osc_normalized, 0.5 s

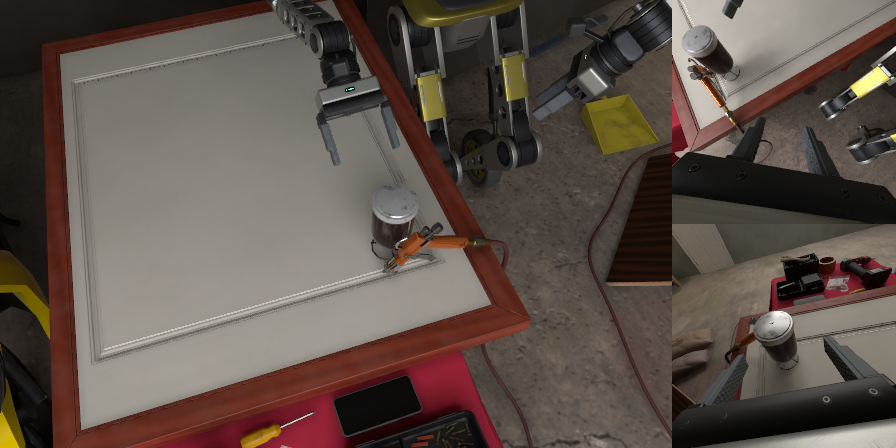R 387 -425 230, 86 4 -52, 4 -100 0, 102. L 411 -94 263, -22 -52 -82, -73 64 -22, 50. Camera 1021 -669 992, -54 16 -83, 30 95 -1

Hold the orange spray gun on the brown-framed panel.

[0.112, -0.030, -0.285, 0.089, -0.607, 0.240, -0.85, 0.056, -0.065, -0.468, -0.290, 0.304, 0.523, 0.10]
